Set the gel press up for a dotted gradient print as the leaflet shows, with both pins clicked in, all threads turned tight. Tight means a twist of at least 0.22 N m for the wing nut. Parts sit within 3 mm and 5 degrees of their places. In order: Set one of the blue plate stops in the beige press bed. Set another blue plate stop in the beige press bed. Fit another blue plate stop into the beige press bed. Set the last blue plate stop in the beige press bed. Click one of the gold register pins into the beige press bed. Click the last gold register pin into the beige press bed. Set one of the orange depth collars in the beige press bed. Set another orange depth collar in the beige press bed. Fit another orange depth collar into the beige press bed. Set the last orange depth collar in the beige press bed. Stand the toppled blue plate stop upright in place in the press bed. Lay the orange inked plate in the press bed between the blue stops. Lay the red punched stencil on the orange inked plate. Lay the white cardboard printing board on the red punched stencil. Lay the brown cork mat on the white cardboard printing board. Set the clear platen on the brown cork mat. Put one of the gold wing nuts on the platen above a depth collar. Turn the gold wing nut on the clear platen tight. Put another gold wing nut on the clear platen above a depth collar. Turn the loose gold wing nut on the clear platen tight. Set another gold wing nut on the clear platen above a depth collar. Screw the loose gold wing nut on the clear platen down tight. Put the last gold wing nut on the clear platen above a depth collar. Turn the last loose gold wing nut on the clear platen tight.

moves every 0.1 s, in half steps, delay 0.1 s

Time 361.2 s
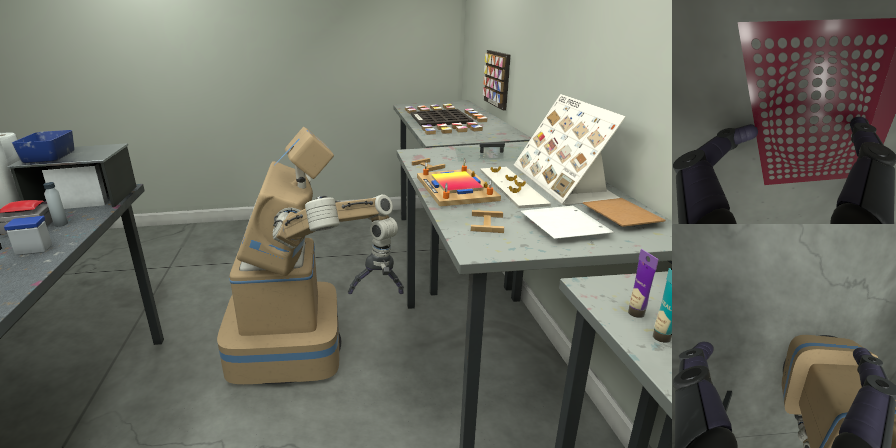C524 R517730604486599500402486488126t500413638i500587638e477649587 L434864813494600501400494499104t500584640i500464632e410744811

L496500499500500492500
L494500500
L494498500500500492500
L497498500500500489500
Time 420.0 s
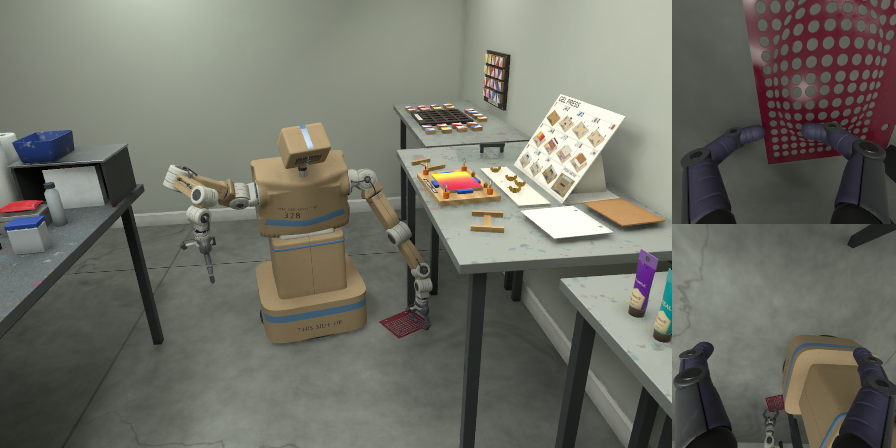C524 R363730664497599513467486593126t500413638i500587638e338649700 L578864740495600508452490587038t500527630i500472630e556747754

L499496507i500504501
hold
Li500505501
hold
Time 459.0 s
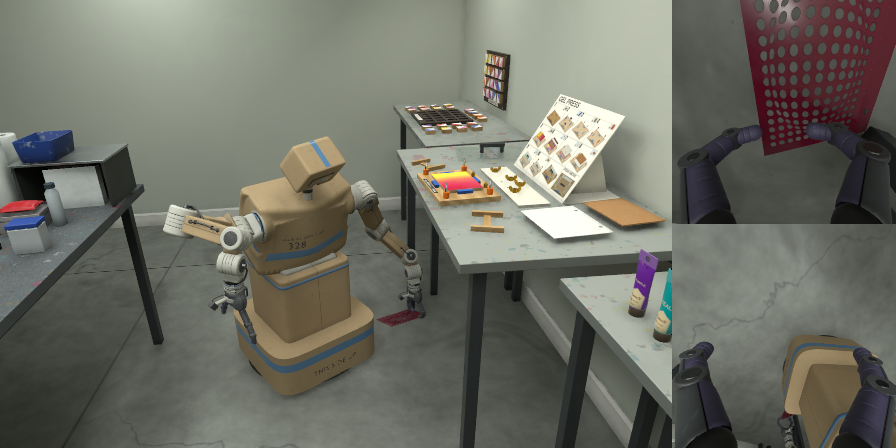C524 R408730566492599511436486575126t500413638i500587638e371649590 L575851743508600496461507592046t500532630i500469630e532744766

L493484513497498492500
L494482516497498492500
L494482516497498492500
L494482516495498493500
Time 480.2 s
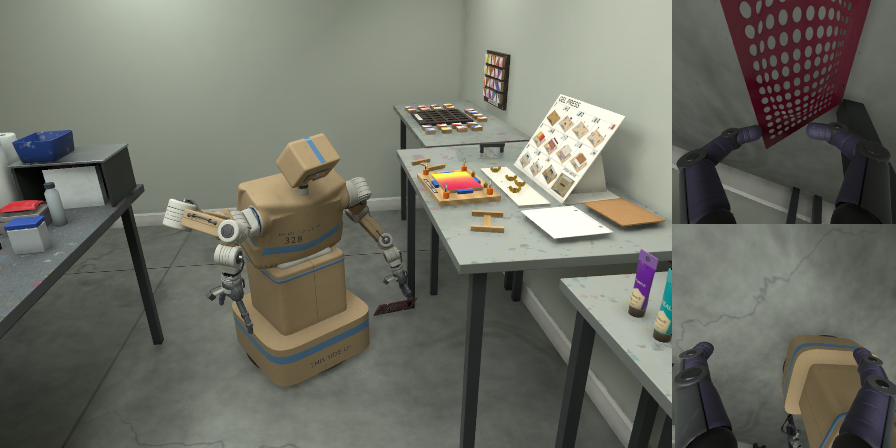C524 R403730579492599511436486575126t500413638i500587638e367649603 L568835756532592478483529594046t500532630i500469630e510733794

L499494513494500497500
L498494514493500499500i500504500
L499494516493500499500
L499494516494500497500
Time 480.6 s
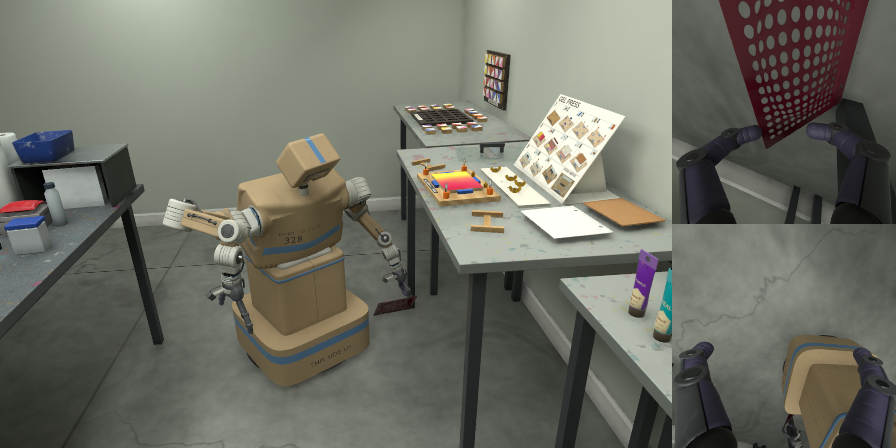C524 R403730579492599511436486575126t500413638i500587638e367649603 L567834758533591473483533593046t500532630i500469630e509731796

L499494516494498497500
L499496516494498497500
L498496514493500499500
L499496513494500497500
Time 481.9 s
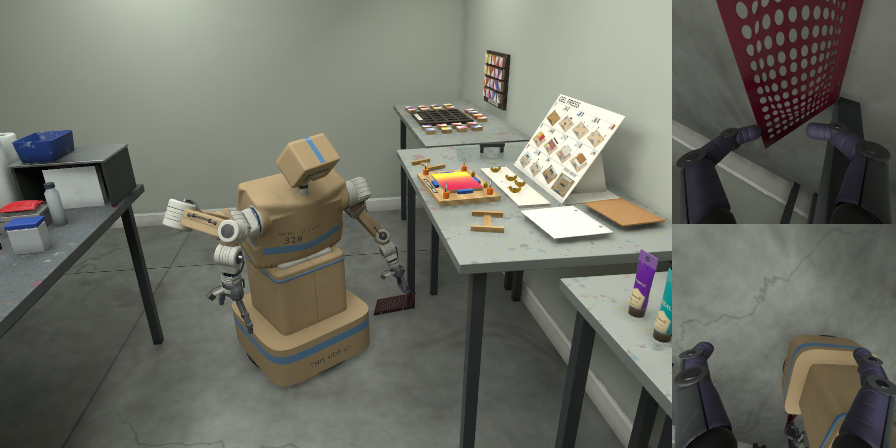C524 R403730579492599511436486575126t500413638i500587638e367649603 L566832762535587465485542589047t500531630i500468631e507728798

L499498513496500499500
L498498514494500497500
L498498514493500499500i500507499
L498498517493500499500
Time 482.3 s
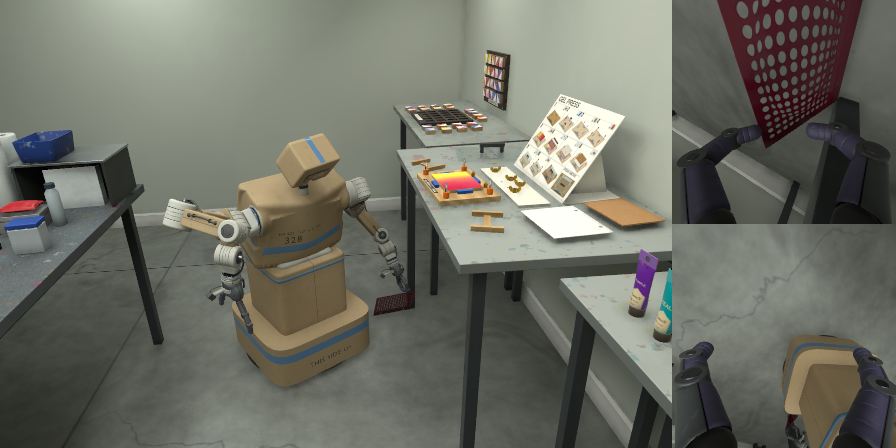C524 R403730579492599511436486575126t500413638i500587638e367649603 L566831764537585461485546587047t500531630i500468631e507727798

L498498517494500497500
L496498516494498497500
L498498514493498499500
L498498514494500500500
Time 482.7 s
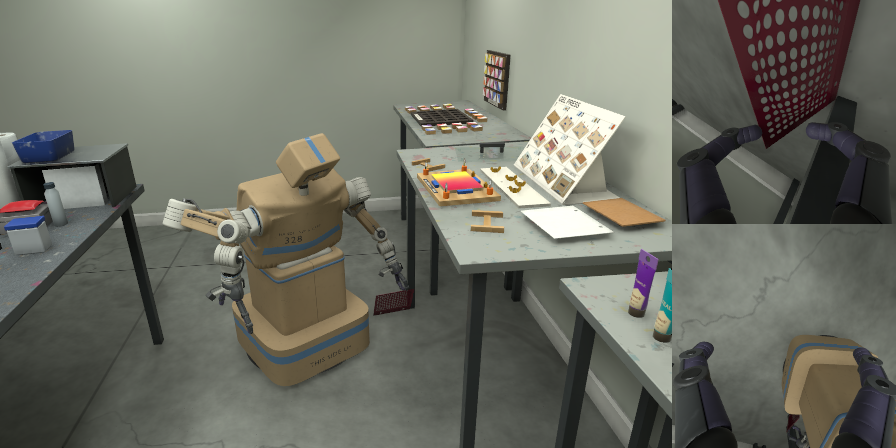C524 R403730579492599511436486575126t500413638i500587638e367649603 L565830766538582457485551585046t500531630i500469631e506726799

L498500514496500499500i500506499
L498500511496500499500
L499500510496500499500
hold
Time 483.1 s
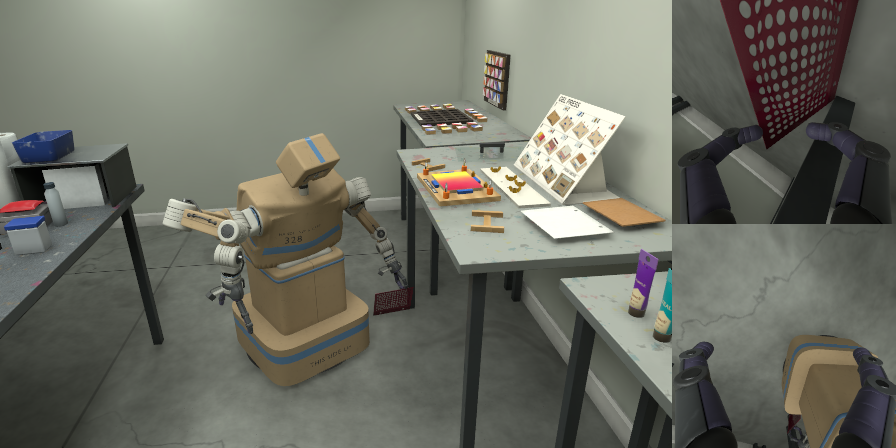C524 R403730579492599511436486575126t500413638i500587638e367649603 L565830768538580454486555583045t500531630i500470630e506726799

hold
hold
L500502503i500504500
L499502507499500499500
L499500510496500499500
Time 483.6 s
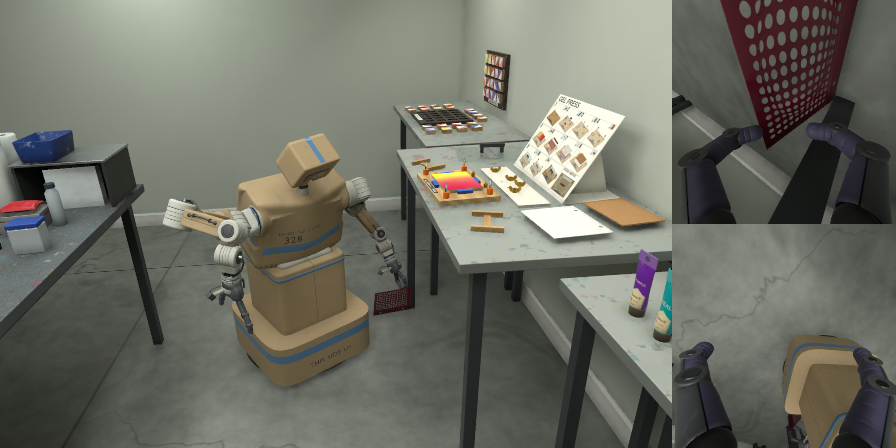C524 R403730579492599511436486575126t500413638i500587638e367649603 L565829769538579453486555582045t500531630i500470630e507726799

L498500511496500499500
L498500511496500499500
L498500514496500499500
L498500514496500499500i500504500
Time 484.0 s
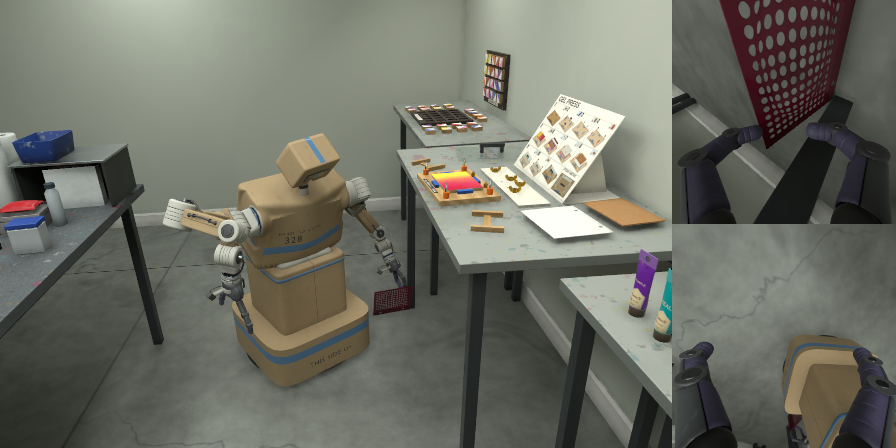C524 R403730579492599511436486575126t500413638i500587638e367649603 L564829771539577450486559580045t500532630i500469630e507726799

L498500514494500497500
L498500514493500499500
L498500514493500499500
L498502511496500499500i500503500
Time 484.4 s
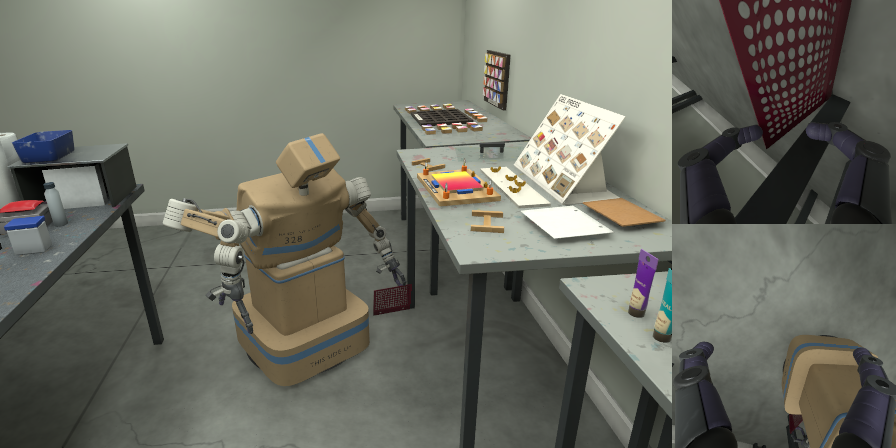C524 R403730579492599511436486575126t500413638i500587638e367649603 L564829773540575447487562577045t500532630i500470631e508726799

L498502511496500499500
L498500511496500499500
L498500511496500499500
L499502507
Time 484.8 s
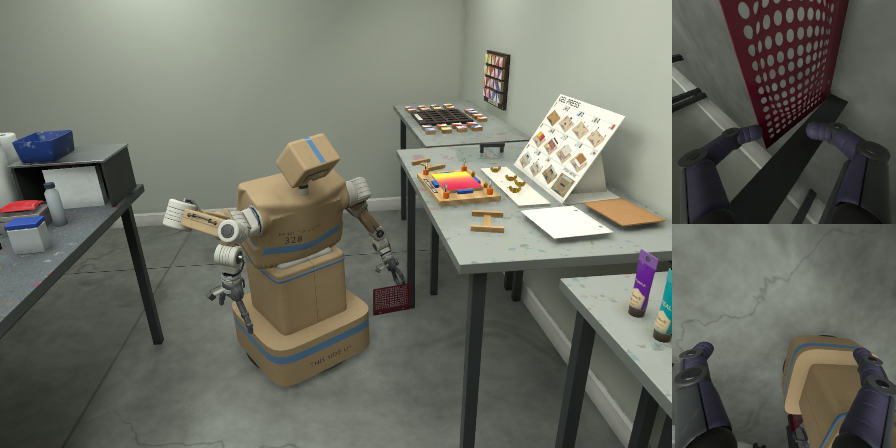C524 R403730579492599511436486575126t500413638i500587638e367649603 L563829776541572444487565575046t500532630i500469631e510727798

L500502503499500499500
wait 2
L500502500
L499502501
L496502502
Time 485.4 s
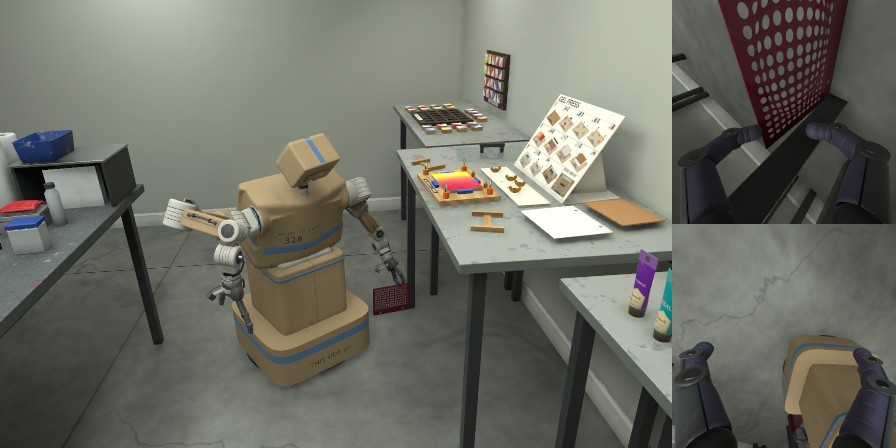C524 R403730579492599511436486575126t500413638i500587638e367649603 L563829776541571443488566574046t500532630i500469631e510728798

L494502500
L494502500
L493502502500500500500
L492502503
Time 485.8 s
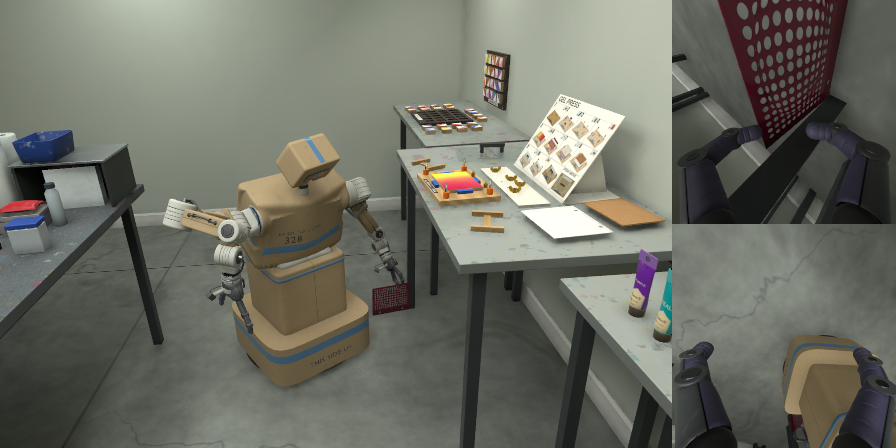C524 R403730579492599511436486575126t500413638i500587638e367649603 L562829776541571443488566574046t500532630i500469631e510728798

L490502502
L492502500500500500500
L492504500i500503499
L493502502
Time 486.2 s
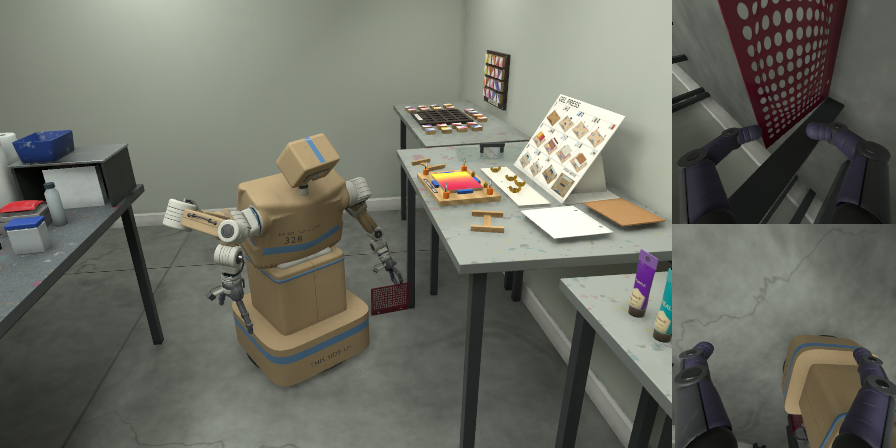C524 R403730579492599511436486575126t500413638i500587638e367649603 L560829777541571443488567574046t500532630i500469631e509728798

L493502502500500500500
L493502502
L493502502
L493502502500500500500i500504500
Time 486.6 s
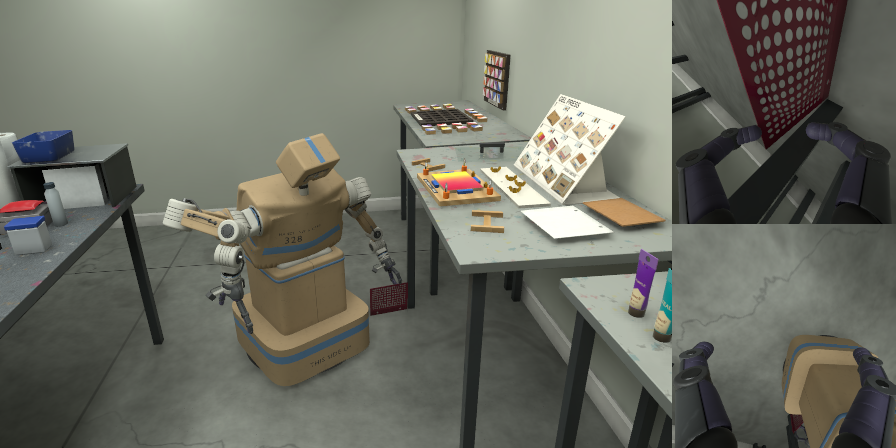C524 R403730579492599511436486575126t500413638i500587638e367649603 L559829777541570442488567573046t500532630i500468630e508728798

hold
hold
Li500504501
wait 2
Li500505500
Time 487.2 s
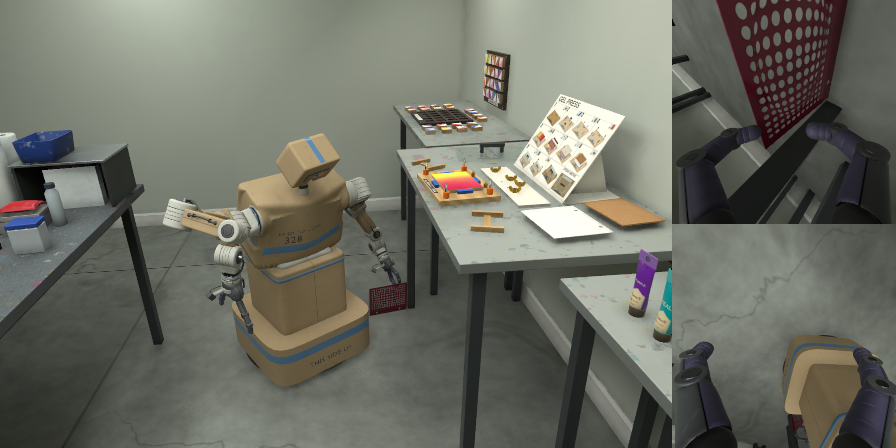C524 R403730579492599511436486575126t500413638i500587638e367649603 L558829777541570442488567573047t500532630i500468631e508728798

hold
L499502504
L498502509500500500500i500506499
L498502511
L498504511499500499500
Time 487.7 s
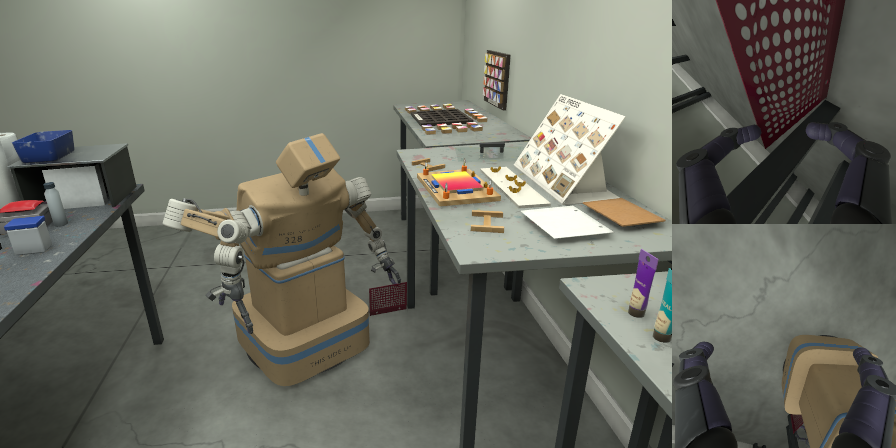C524 R403730579492599511436486575126t500413638i500587638e367649603 L558829778541570442488568573047t500531630i500468631e508728798

L498504511
L498502509i500506500
L498502509500502500500
L496504510
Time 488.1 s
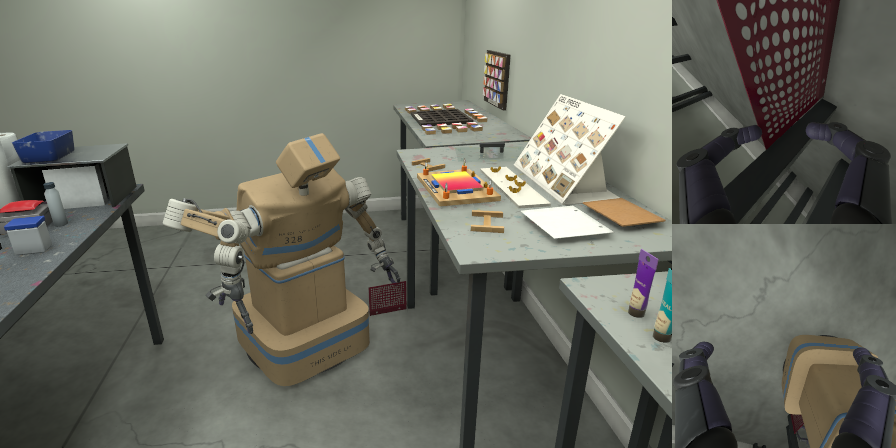C524 R403730579492599511436486575126t500413638i500587638e367649603 L557829780542569441488568572046t500531630i500469630e509728798

L499504510500500500500
Li500505500
hold
L500502500
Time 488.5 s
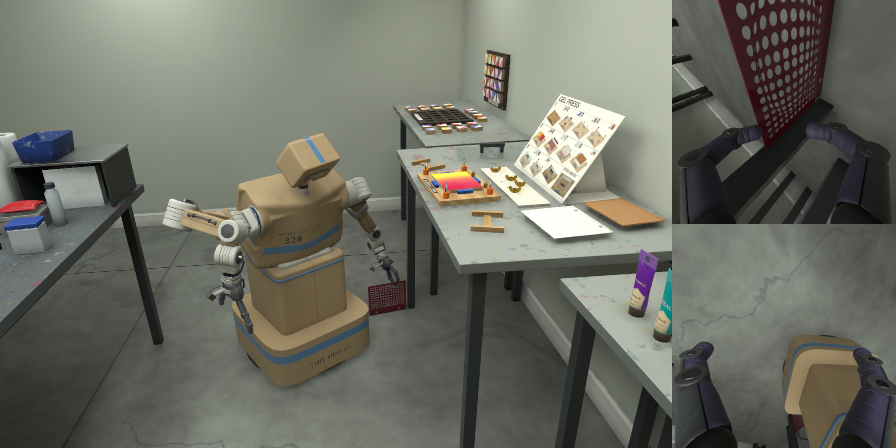C524 R403730579492599511436486575126t500413638i500587638e367649603 L557829782542569441488569572045t500531630i500470630e510729797

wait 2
Li500504500
hold
Lt500492506
Lt500476504
Lt500477504
Lt500479501
Lt500490501
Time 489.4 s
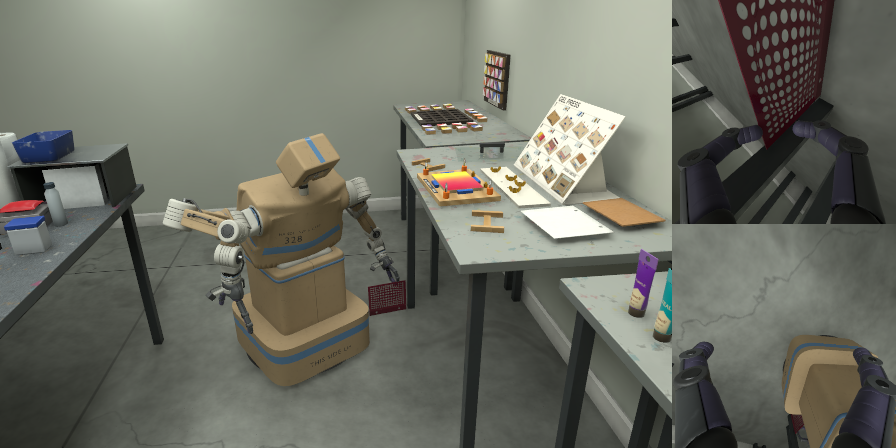C524 R403730579492599511436486575126t500413638i500587638e367649603 L557829782542569441488569572027t500513635i500470630e510728797

Lt500495501
Lt500499502
Lt500500502
Lt500501503
hold
Lt500501502
hold
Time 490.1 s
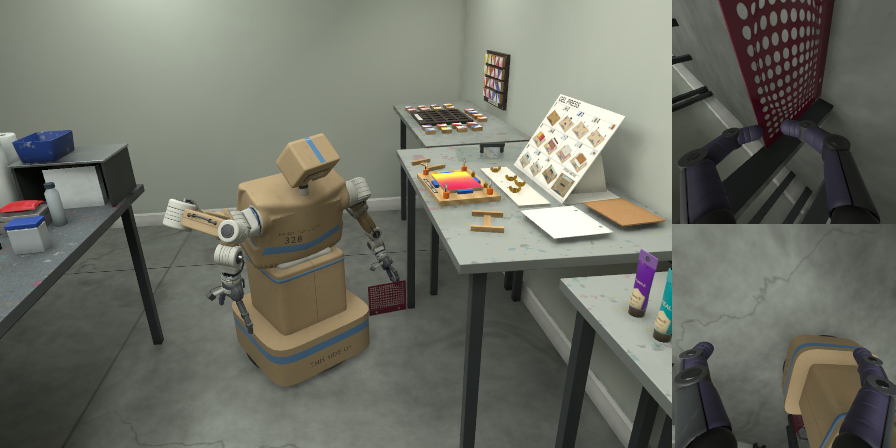C524 R403730579492599511436486575126t500413638i500587638e367649603 L557829782542569441488569572019t500505640i500470630e510728797

hold
L500500500
hold
L500498500
hold
L501496499
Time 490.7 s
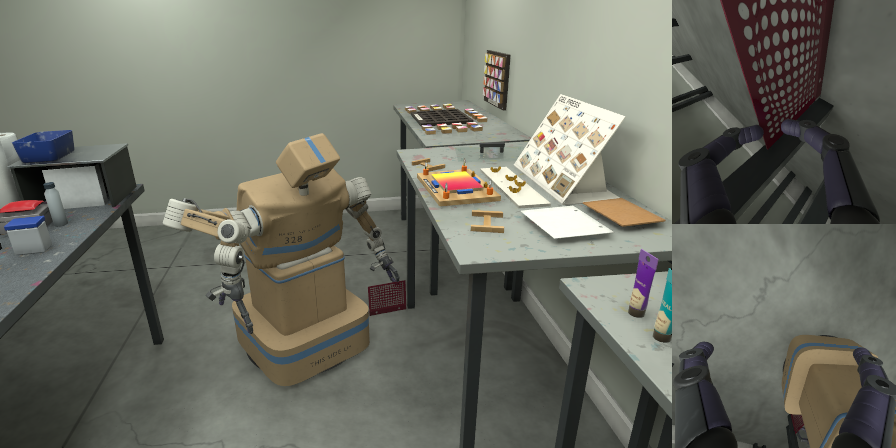C524 R403730579492599511436486575126t500413638i500587638e367649603 L557829782542569441488569572018t500505640i500471630e510728798

L503496497
L503496494
L503496494
hold
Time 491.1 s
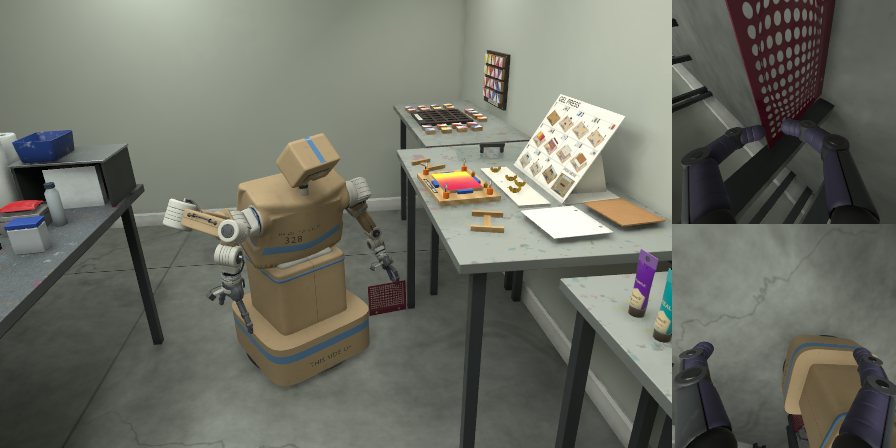C524 R403730579492599511436486575126t500413638i500587638e367649603 L557828781541569441488568572016t500505640i500473630e509727798

hold
hold
L500498500
hold
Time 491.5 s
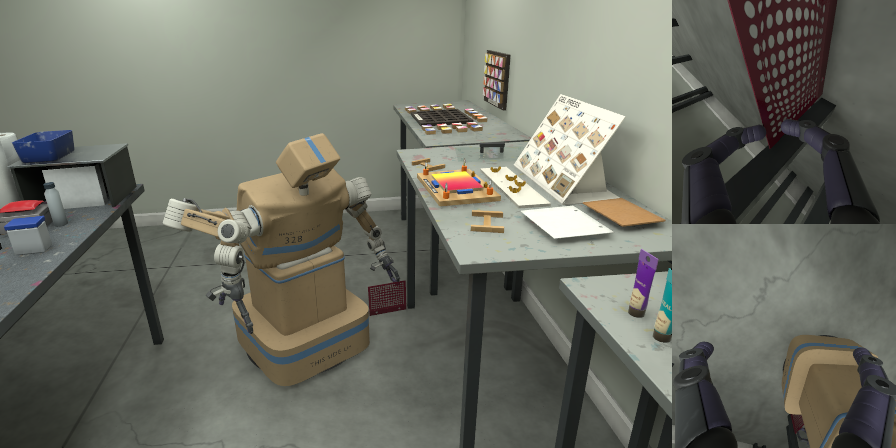C524 R403730579492599511436486575126t500413638i500587638e367649603 L557828781542569441488568572015t500505640i500473630e509727798

hold
hold
hold
hold
L500496500
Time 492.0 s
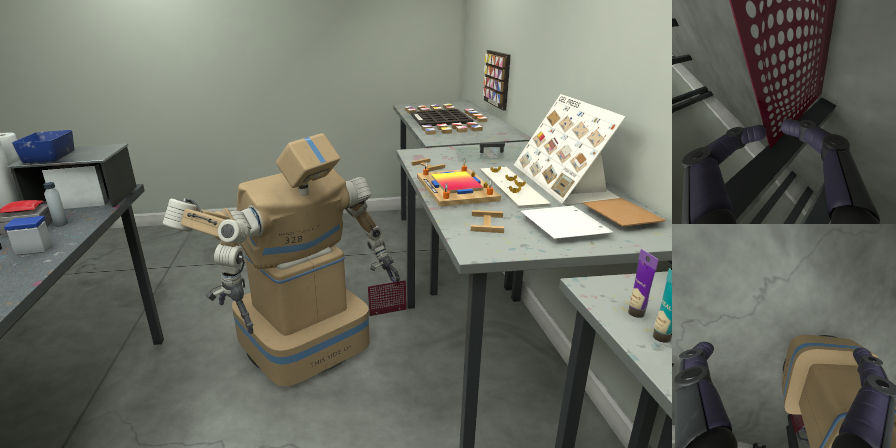C524 R403730579492599511436486575126t500413638i500587638e367649603 L557828781542569441488568572015t500505640i500473630e509727798

hold
L500494497
L501496496
L500496497
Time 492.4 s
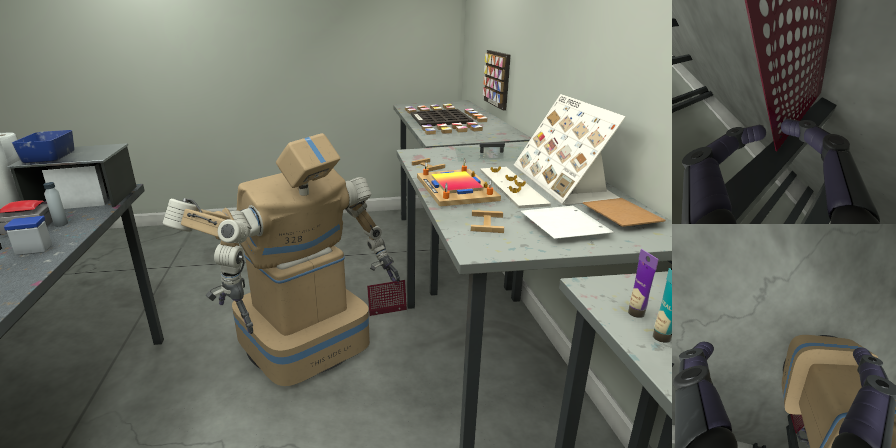C524 R403730579492599511436486575126t500413638i500587638e367649603 L557827780542569441488568572015t500505640i500473630e509727798

hold
hold
hold
hold
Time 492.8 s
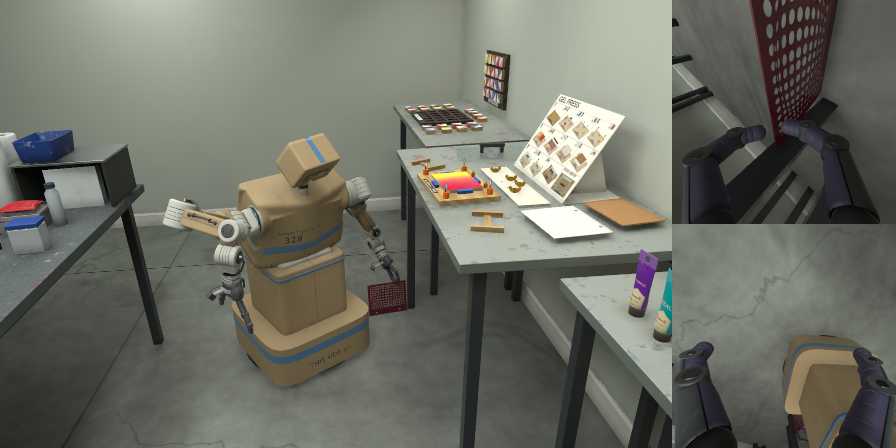C524 R403730579492599511436486575126t500413638i500587638e367649603 L557827780542569441488568572015t500505640i500473630e508727799

hold
hold
L499500499504500501500
L499500499509500502500
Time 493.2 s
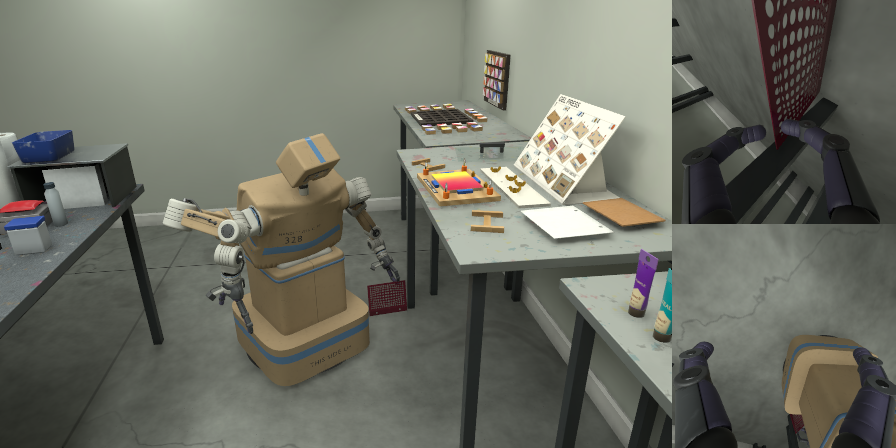C524 R403730579492599511436486575126t500413638i500587638e367649603 L557827780542569441488568572015t500505640i500473630e508727799

L499498499510500501500
L499498499510500501500
L499498499510500501500
L497500497511500502500
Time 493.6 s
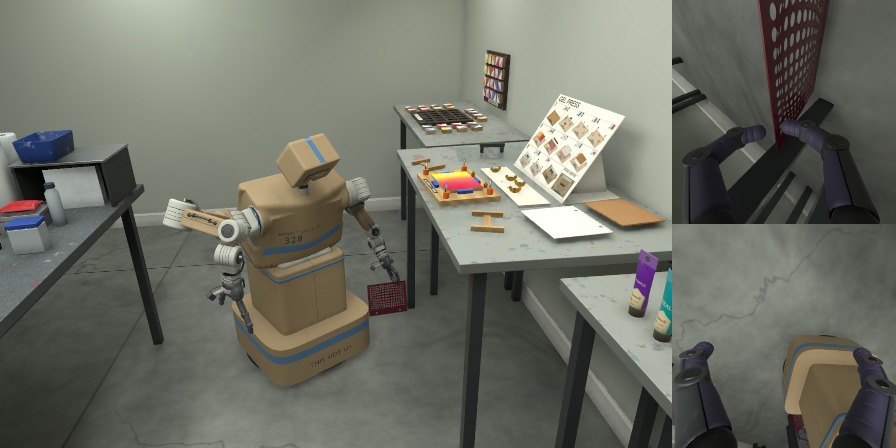C524 R403730579492599511436486575126t500413638i500587638e367649603 L557827780541573446488563576015t500505640i500473630e506725800

L496500499511500502500
L497498497510500504500
L499498499510500504500
L499500499510500501500
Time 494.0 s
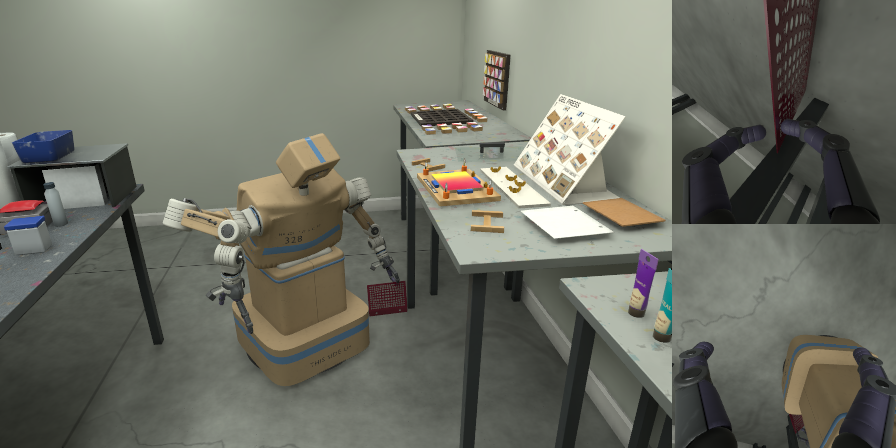C524 R403730579492599511436486575126t500413638i500587638e367649603 L557828779539578452486557581015t500505640i500473630e503722801

L497500497510500501500
L497500497510500504500
L497500497510500504500
L497500497510500504500
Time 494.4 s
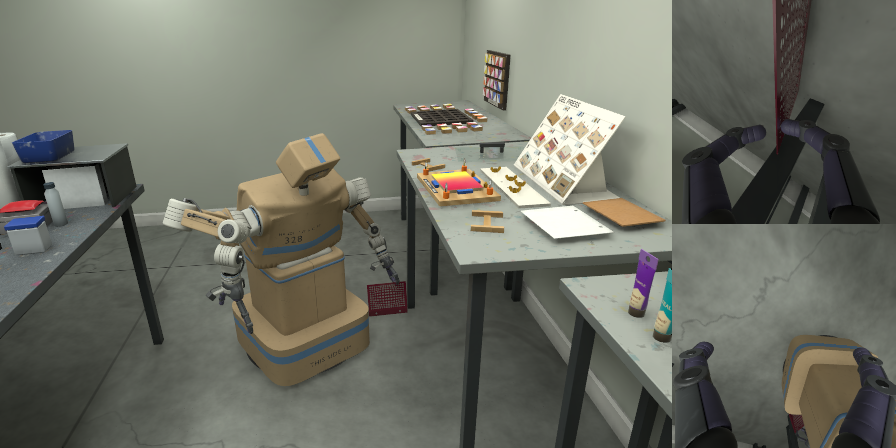C524 R403730579492599511436486575126t500413638i500587638e367649603 L556828779538582458485550585015t500505640i500473630e502721801

L494500497510500504500
L496498499510500504500
L497500497510500504500
L497500497510502504500
